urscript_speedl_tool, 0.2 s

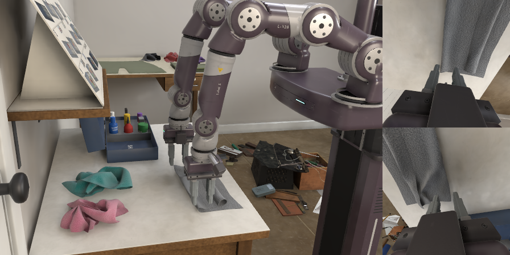R -27 535 1130, 0 100 -1, -97 0 -23, 34. L 46 538 897, 0 100 0, 97 0 24, 34. Base. Camera 574, 1 35 94, 100 -3 0

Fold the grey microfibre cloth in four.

speedl(in_tool([0.000, 0.001, 0.064, 0.00, 0.00, 0.00]), a=5) # right
rq_move(163) # right
speedl(in_tool([0.000, 0.001, 0.056, 0.00, 0.00, 0.00]), a=5) # left
rq_move(164) # left
set_base([0.000, 0.000, 0.00])
